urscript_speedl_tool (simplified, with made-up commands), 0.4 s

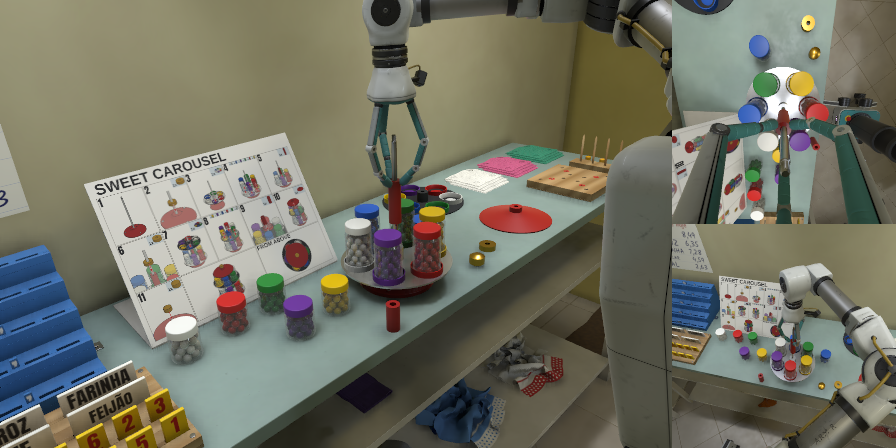R 88 314 886, 1 100 -1, 23 -1 -97, 18, tips 0 -17 199, 13 8 199, -13 7 199. Base. Camera 527, -3 41 91, 100 6 0

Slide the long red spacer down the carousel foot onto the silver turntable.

speedl(in_tool([-0.001, 0.000, 0.075, 0.00, 0.00, 0.00]), a=5)
rq_move(251)
set_thumb([0.000, 0.004, -0.002])
set_index([-0.002, -0.003, -0.002])
set_middle([0.004, -0.001, -0.003])
set_base([0.000, 0.000, 0.000])
